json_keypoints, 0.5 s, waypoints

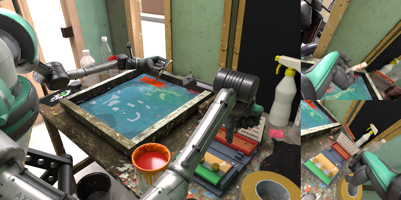R 599 -164 196, -1 1 -100, 78 62 0, 18, tips 15 23 124, 15 70 126, 6 43 74, -10 40 66, -22 39 59. L 638 432 143, 55 -78 -29, -83 -55 -10, 4, tips 17 -33 107, 18 -60 108, 7 -45 62, -10 -43 56, -22 -42 51. Base. Camera 277 -567 597, 22 83 -51, 95 -30 -7
{"right": {"points": [599.5, -165.2, 316.0, 583.8, -176.1, 196.0, 613.8, -152.4, 196.0], "thumb": [15.2, 23.3, 124.3], "index": [15.3, 70.1, 125.7], "middle": [6.1, 43.1, 73.6], "ring": [-9.8, 40.3, 65.9], "little": [-21.5, 38.9, 59.4]}, "left": {"points": [571.9, 525.6, 177.7, 628.0, 424.9, 142.3, 648.1, 438.2, 144.6], "thumb": [17.4, -33.3, 106.9], "index": [18.2, -59.6, 108.3], "middle": [6.7, -45.2, 62.3], "ring": [-10.1, -43.3, 55.8], "little": [-21.7, -41.7, 51.1]}, "base": [0.0, 0.0, 0.000]}

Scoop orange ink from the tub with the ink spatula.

{"right": {"points": [599.8, -165.4, 316.1, 584.1, -176.3, 196.1, 614.1, -152.5, 196.1], "thumb": [15.0, 23.4, 124.3], "index": [15.2, 69.8, 125.7], "middle": [5.8, 43.4, 74.0], "ring": [-9.9, 40.2, 65.8], "little": [-21.0, 38.9, 59.1]}, "left": {"points": [599.0, 474.5, 176.2, 656.8, 374.6, 141.7, 673.4, 385.6, 143.5], "thumb": [18.8, -45.4, 100.7], "index": [20.0, -47.6, 101.2], "middle": [6.7, -44.4, 63.0], "ring": [-10.2, -43.5, 55.5], "little": [-21.9, -41.6, 51.4]}, "base": [-0.1, 0.1, 0.000]}
